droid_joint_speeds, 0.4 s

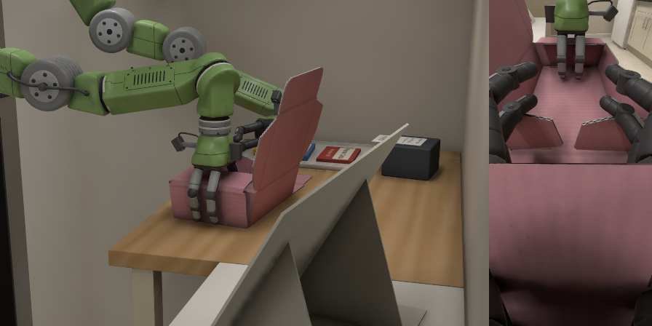R joints -13 3 60 36 42 -123 -31, 550 -90 18, 0 -1 -100, 6 100 -1, 59, tips 19 -38 147, 18 38 147, -18 36 147, -18 -37 147. L joints 17 32 32 3 125 -134 23, 562 105 97, -6 -99 -13, -100 6 -1, 65, tips 19 41 146, 18 -40 146, -18 -43 146, -18 40 146. Torso joints 701. Base. Camera 1074 -1336 464, -34 91 -25, 94 35 0

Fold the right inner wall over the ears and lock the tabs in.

[0.00, 0.00, 0.00, 0.00, 0.00, 0.00, 0.00, 0.52, -0.003, 0.000, 0.000, 0.000, 0.000, 0.000, 0.000, 0.003, 0.000, 0.000, 0.000, 0.000, 0.00, 0.05, -0.09, 0.02, -0.02, 0.02, -0.03, 0.60, 0.000, -0.014, 0.000, 0.000, 0.017, 0.000, 0.000, 0.016, 0.000, 0.000, -0.016, 0.000, 0.000, 0.000, 0.000, 0.000]
